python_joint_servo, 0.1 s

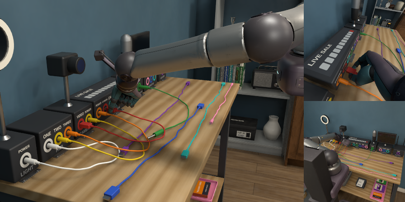R joints -67 94 -74 78 45 48 114, 638 142 848, 50 -2 -87, -3 -100 1, 6, tips 17 32 124, 15 62 126, 7 45 62, -10 43 55, -23 42 50. Torso joints 727. Base. Camera 184 998 1196, 33 -89 -32, -94 -35 0
arm.servo_j([-1.178, 1.642, -1.300, 1.360, 0.793, 0.843, 1.993])
arm.gripper.move(0.006)
arm.move_thumb(0.017, 0.032, 0.124)
arm.move_index(0.015, 0.062, 0.126)
arm.move_middle(0.007, 0.045, 0.062)
arm.move_ring(-0.010, 0.043, 0.055)
arm.move_little(-0.023, 0.042, 0.050)
torso.move(0.727)
base.move(0.000, 0.000, 0.000)

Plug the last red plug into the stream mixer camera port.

arm.servo_j([-1.165, 1.644, -1.303, 1.342, 0.789, 0.850, 1.996])
arm.gripper.move(0.000)
arm.move_thumb(0.018, 0.044, 0.120)
arm.move_index(0.017, 0.049, 0.121)
arm.move_ring(-0.011, 0.043, 0.056)
arm.move_little(-0.022, 0.042, 0.050)
